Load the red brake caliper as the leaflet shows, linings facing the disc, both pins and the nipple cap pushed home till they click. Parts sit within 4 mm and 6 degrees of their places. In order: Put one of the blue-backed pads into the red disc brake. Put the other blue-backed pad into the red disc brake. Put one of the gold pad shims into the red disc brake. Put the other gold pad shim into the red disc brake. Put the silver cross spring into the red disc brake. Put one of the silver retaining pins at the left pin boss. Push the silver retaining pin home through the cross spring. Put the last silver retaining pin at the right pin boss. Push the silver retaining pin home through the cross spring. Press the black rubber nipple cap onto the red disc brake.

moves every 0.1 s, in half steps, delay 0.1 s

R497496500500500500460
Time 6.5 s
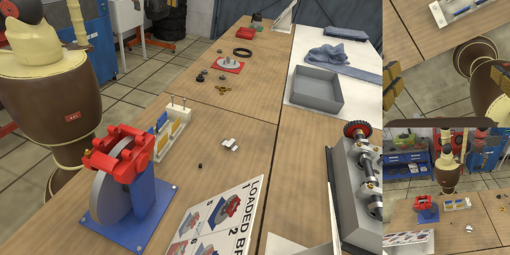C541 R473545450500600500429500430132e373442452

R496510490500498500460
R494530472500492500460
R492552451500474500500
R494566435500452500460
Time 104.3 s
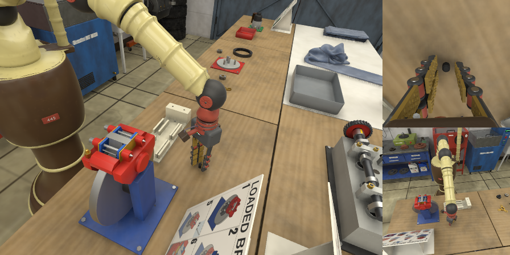C541 R518646370500600500560500420028e432526407

hold
hold
hold
R497496500500500500472
Re497534500
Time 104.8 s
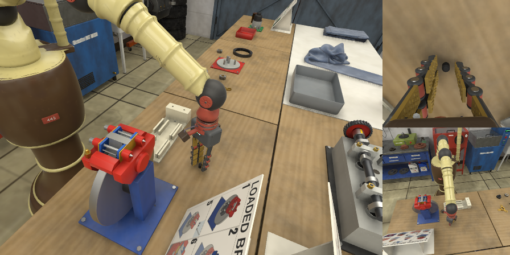C541 R518646370500600500560500420028e432526407

Re497532500
hold
hold
hold
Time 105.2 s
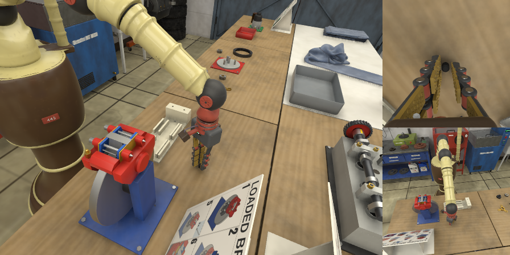C541 R518646370500600500560500420013e431527407

hold
hold
hold
hold
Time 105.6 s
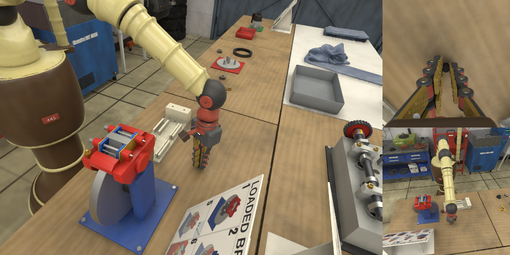C541 R518646370500600500560500420010e431527407

hold
hold
R494468500
R492436500500498500500
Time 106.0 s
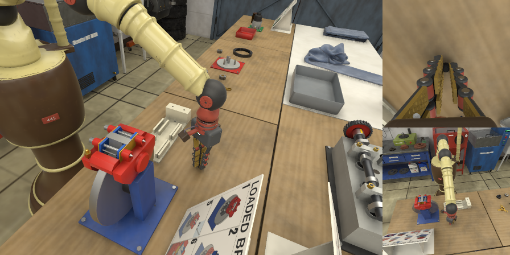C541 R518646370500600500560500420010e431527407

R487402499500494500500
R476390499500488500500
R469386495500482500500
R462388493501478501500
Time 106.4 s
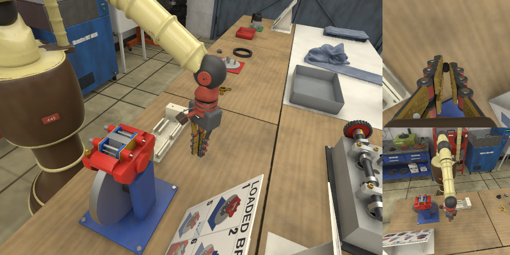C541 R515627370501600499564499424010e427514409

R455394489501474501500
R450396488501474501500
R445396485501472501500
R439398482500472503500
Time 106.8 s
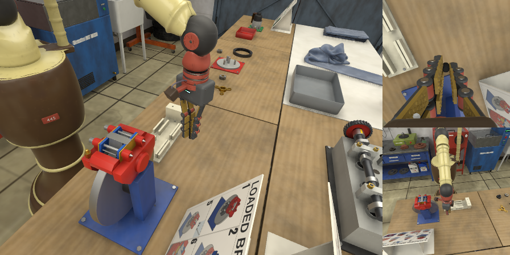C541 R504603367501600500579499438009e415493410

R435404478500472503500
R430408474500472503500
R428412468501472501500
R423418464500472500500
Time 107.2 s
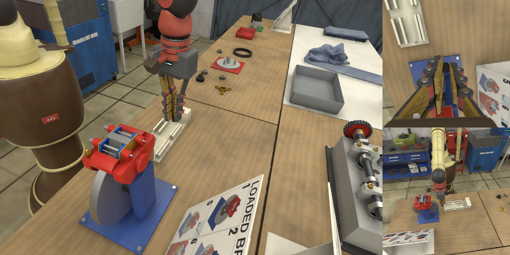C541 R492587363501600500588499453009e406482411

R419426457500472500500
R416434451500472503500
R416448440500474503500
R416460432500474503500
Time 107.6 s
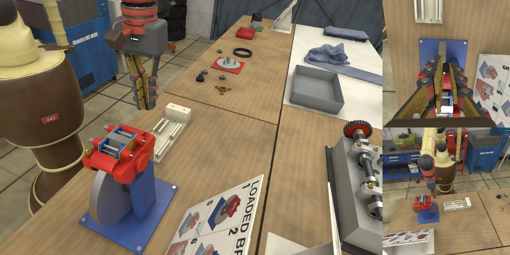C541 R474572352501600500596499473009e391470410

R417478424501476501500
R420490419500482500500
R427510414499488501500
R437522416
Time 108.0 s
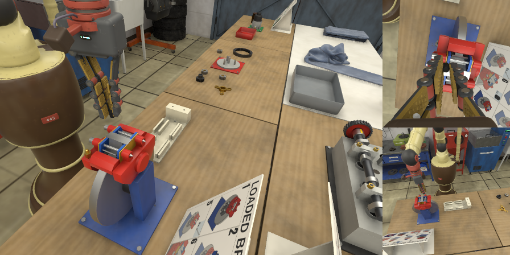C541 R460570338501600501599499485009e385468406

R453528428499498501500
R468524447
R483512472
hold
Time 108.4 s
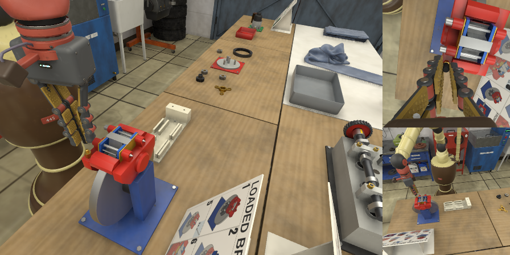C541 R452575324500600501599500487009e383472398

hold
R497496503
hold
hold
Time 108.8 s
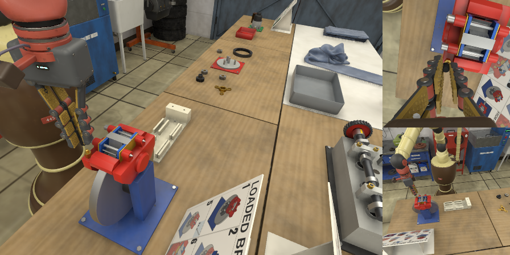C541 R451575324500600500599500487010e383472398

R499500499
hold
R499498501
hold
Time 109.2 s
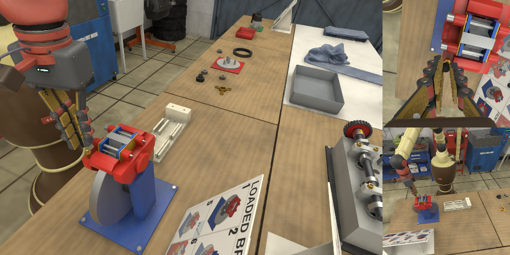C541 R451576324500600500599500487010e383472397

hold
hold
R499504496499498499500
R500510494499496499500
R499510496
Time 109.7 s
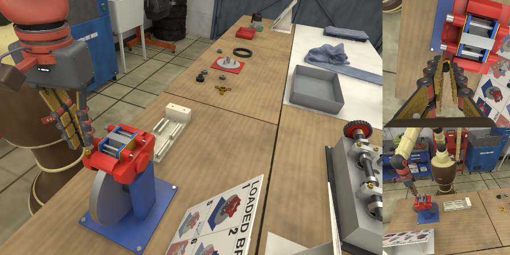C541 R452576323500600500599500488010e383472397

R499506499
R497506500
R497508503
R496510501
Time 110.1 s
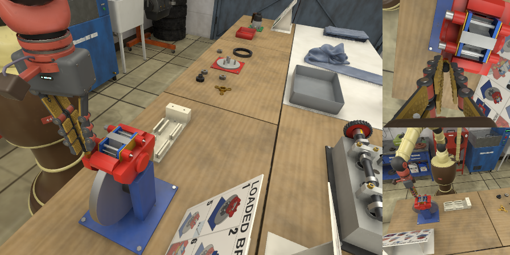C541 R452579323500600500599500489010e384473397

R497514500
R499512499
R499510499
hold
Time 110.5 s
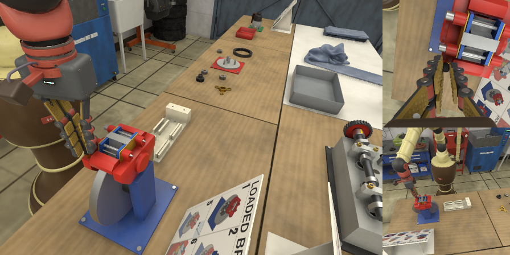C541 R452581323500600500599500489010e384474396

hold
R497506497
R497504497500500500510
hold
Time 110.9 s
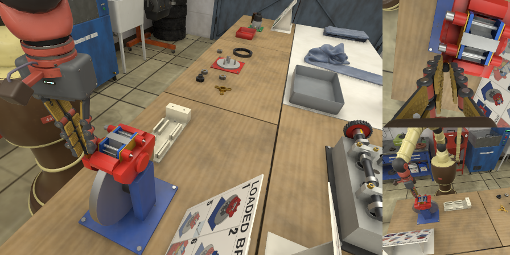C541 R452581323500600500599500489010e385474396

hold
hold
R496502499
hold
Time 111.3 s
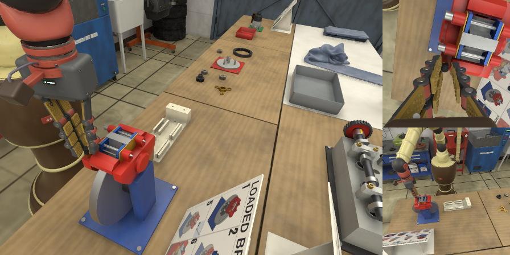C541 R452581323500600500599500489019e385474396

hold
R497494503
hold
hold
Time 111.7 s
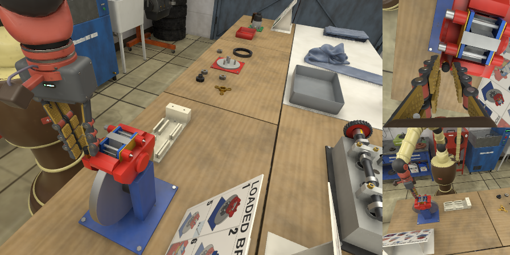C541 R452582323500600500599500489020e384474396

hold
hold
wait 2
R496494501
Re506522494
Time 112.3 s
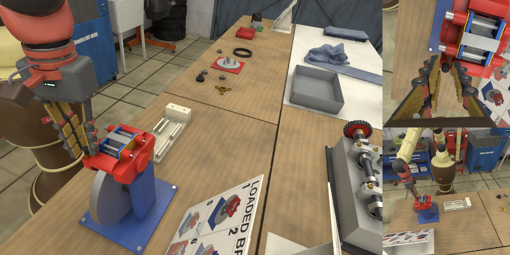C541 R452581323500600499599500489020e384474396

hold
hold
hold
R497476500
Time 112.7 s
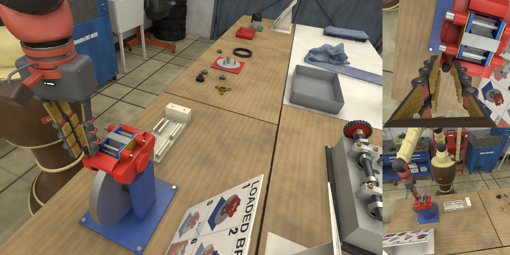C541 R452581323500600499599500489020e384475396

R497450500500500500520
R496428501
R494426503
R496434501
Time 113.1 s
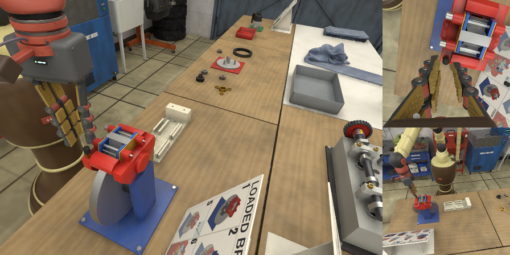C541 R452571323500600499599500489020e383472398

R499446499
R497470500
hold
hold
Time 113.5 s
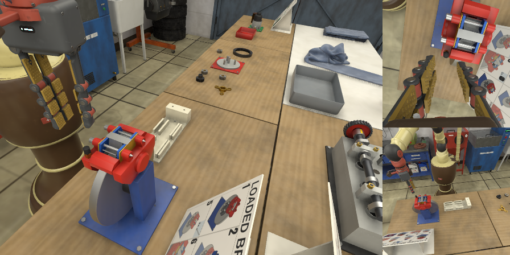C541 R452562323500600499599500489039e381469399

hold
hold
hold
hold
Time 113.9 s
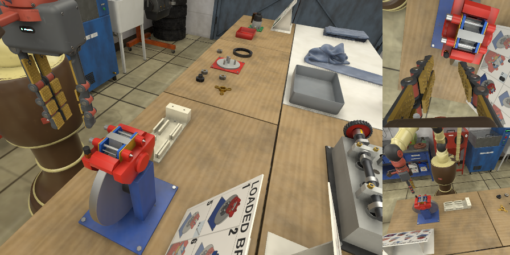C541 R452563323500600500599500489040e381469399

hold
hold
hold
hold
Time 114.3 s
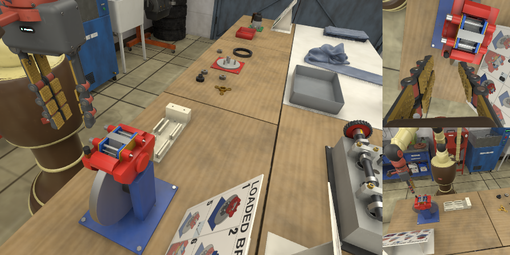C541 R452563323500600500599500489040e381469399

done
